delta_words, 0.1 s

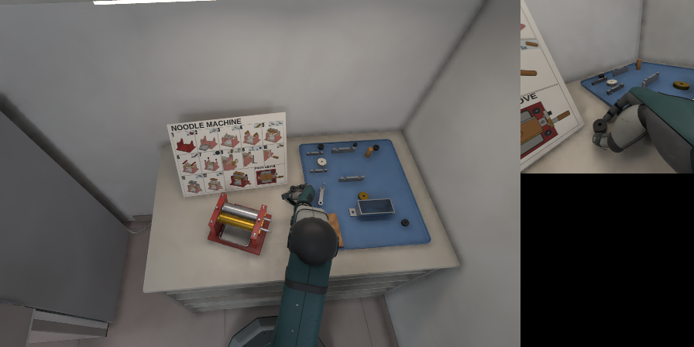R 141 999 544, -41 71 57, 81 0 58, 17, tips 16 25 124, 15 68 125, 7 45 64. Base. Camera 1012, 0 85 53, 100 0 0

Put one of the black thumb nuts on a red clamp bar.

R right 0 open 7t500495500i500504500m499498508 B500500500
